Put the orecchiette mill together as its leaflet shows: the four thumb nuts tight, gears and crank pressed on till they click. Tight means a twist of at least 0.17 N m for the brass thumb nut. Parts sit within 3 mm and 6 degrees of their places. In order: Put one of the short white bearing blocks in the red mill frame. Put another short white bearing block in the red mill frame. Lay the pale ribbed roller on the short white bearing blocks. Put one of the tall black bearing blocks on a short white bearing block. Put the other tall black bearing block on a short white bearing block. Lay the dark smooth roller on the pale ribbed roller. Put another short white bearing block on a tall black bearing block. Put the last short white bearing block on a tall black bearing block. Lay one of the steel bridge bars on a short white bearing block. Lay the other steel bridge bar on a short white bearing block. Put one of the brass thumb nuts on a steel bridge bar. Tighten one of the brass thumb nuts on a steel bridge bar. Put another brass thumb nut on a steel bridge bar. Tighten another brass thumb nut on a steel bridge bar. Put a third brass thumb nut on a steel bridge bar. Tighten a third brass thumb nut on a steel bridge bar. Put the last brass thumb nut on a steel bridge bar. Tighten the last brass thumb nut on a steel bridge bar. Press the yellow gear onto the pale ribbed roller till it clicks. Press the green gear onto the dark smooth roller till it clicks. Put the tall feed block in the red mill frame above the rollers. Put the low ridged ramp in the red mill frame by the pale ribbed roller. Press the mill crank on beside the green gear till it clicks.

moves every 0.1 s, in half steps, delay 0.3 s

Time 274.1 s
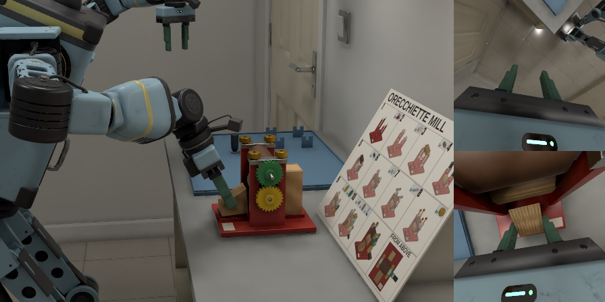C516 R503621581544590501512495401049e424560527 L461571779500600500416500445047e398545814

hold
hold
hold
hold
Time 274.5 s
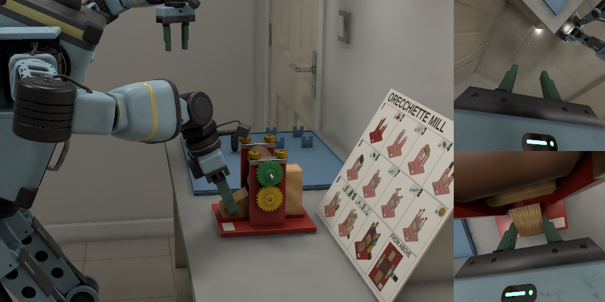C516 R503623581538592505513500401049e426560528 L461571779500600500416500445047e398545814

hold
hold
hold
R501476498 L513510484495506502488
